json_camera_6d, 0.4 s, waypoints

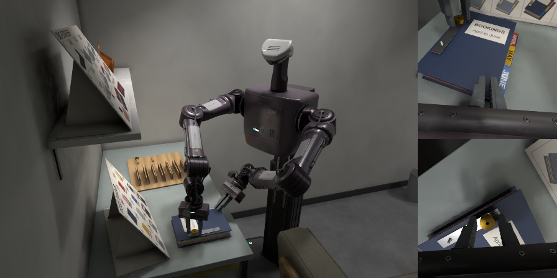R -57 362 1126, 0 92 39, -99 -7 15, 34. L 43 305 1269, -67 73 -14, -52 -34 78, 7. Base. Camera 834, 0 -92 -40
{"right": {"position": [-0.057, 0.362, 1.126], "rotation": [-0.162, 0.389, -0.907, -0.987, -0.066, 0.148], "gripper": 0.034}, "left": {"position": [0.043, 0.305, 1.269], "rotation": [-0.523, -0.598, -0.607, -0.524, -0.335, 0.783], "gripper": 0.007}, "base": [0.000, 0.000, 0.000]}

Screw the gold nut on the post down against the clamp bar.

{"right": {"position": [-0.057, 0.362, 1.126], "rotation": [0.719, 0.277, -0.637, -0.695, 0.282, -0.661], "gripper": 0.034}, "left": {"position": [0.043, 0.308, 1.270], "rotation": [-0.531, -0.593, -0.605, -0.522, -0.333, 0.785], "gripper": 0.009}, "base": [0.000, 0.000, 0.000]}
